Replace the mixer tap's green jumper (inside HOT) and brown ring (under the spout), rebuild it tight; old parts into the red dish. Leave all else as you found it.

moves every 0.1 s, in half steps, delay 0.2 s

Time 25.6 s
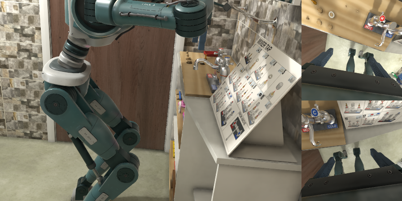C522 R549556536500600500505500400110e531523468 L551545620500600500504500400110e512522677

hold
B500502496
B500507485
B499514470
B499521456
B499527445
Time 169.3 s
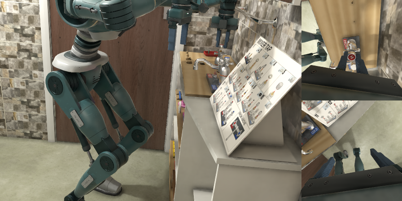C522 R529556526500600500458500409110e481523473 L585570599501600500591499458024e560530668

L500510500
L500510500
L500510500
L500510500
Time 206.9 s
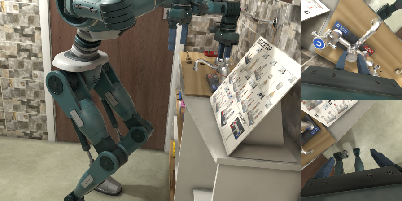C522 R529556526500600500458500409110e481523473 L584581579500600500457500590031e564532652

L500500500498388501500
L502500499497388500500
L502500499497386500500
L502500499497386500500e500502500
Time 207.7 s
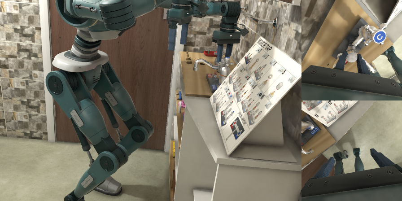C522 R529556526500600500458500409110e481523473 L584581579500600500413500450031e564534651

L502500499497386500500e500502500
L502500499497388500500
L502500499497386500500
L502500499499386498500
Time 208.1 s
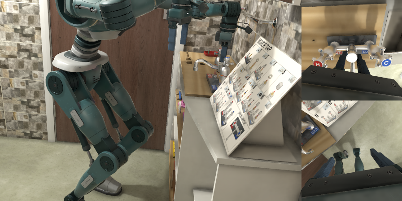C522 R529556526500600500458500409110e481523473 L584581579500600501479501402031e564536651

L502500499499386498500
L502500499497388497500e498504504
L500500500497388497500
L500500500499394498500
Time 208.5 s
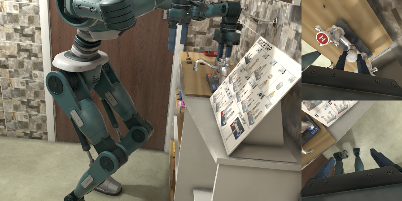C522 R529556526500600500458500409110e481523473 L584581579500600501559501419031e563538650

L500500500499434498500
L500500500499474498500
hold
hold
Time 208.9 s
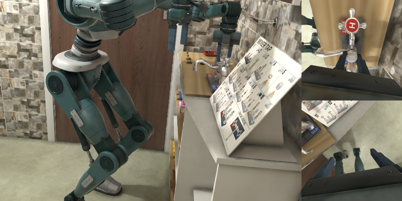C522 R529556526500600500458500409110e481523473 L584581579500600500597500475031e563539650

hold
L500500500499548498515
L500500500499594498513e502486506
L500500500499612498500
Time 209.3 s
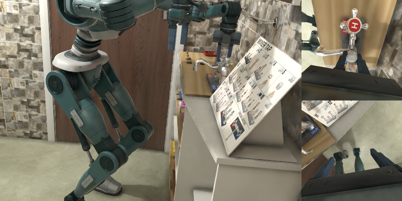C522 R529556526500600500458500409110e481523473 L584581579500600500597500474031e563539650

L501498502500612497500
L500500500502614499500
L502500499500614500500
L502500499500614500500
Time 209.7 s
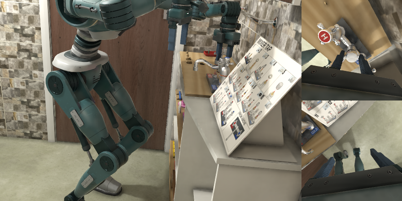C522 R529556526500600500458500409110e481523473 L584580579501600500547499412044e563537651

L500500500502614499500e501488502
L498500501502614499500
L500500500502614499500
L500500500501612502500
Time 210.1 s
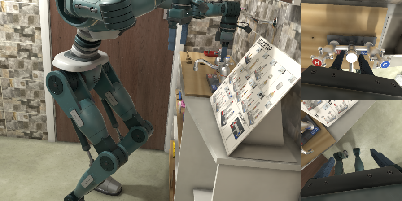C522 R529556526500600500458500409110e481523473 L584580579501600500465500406044e563536651

L500500500501614502500
L500500500502614499500e501490502
L500500500502612499500
L500498500502612499500
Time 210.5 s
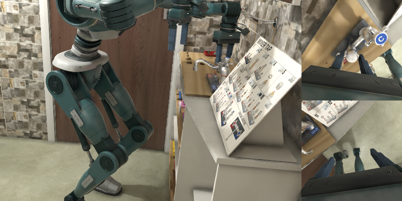C522 R529556526500600500458500409110e481523473 L584581579500600500407500463044e564535651

L500500500500612500500
L500500500500614500500e502492499
L500500500502614499500
L500500500502614499500
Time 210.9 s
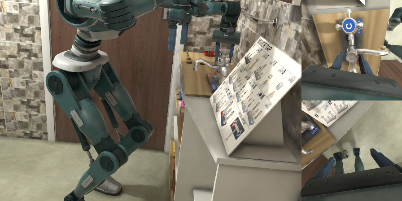C522 R529556526500600500458500409110e481523473 L584581579500600500410500543044e564533652

L500500500500606500477
L500500500500564500500
L500500500500514500500
L500500500500456500500e500496503
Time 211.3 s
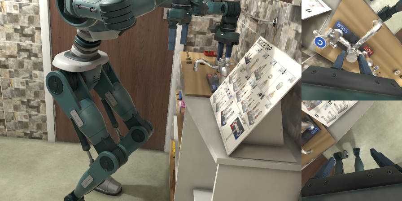C522 R529556526500600500458500409110e481523473 L584580579500600500469500595033e564532652

L500500500500410500500
L500500500500390500500
L500500500498386501500
L500500500498388501500e500500500
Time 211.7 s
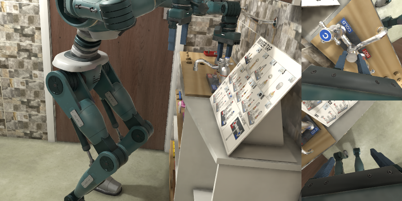C522 R529556526500600500458500409110e481523473 L584580579500600500432500574032e564532652

L500500500500388500500
L500500500500386500500
L500500500497386500500
L500500500497386500500
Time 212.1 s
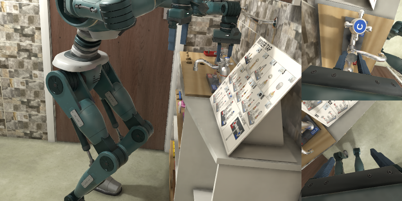C522 R529556526500600500458500409110e481523473 L584580579500600500400500500032e564533651

L502500499498388501500e500504497
L502500499498388501500
L500500500497388500500
L500500500497386500500
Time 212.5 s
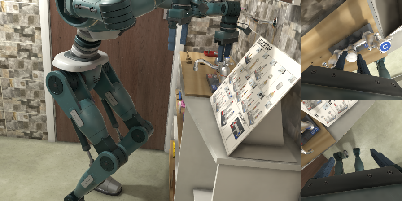C522 R529556526500600500458500409110e481523473 L584580579500600500433500426032e564534651

L500500500498386501500e500502497
L500500500498386501500
L502500499497386500500
L500500500497388500500
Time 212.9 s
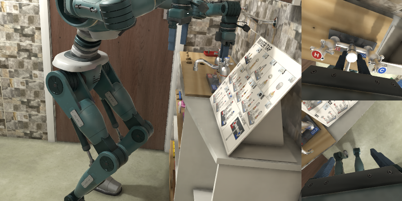C522 R529556526500600500458500409110e481523473 L584580579500600500511500401032e564536651

L500500500497388500500e498508501
L500500500497388500500
L500500500499394498500
L500500500499432498500
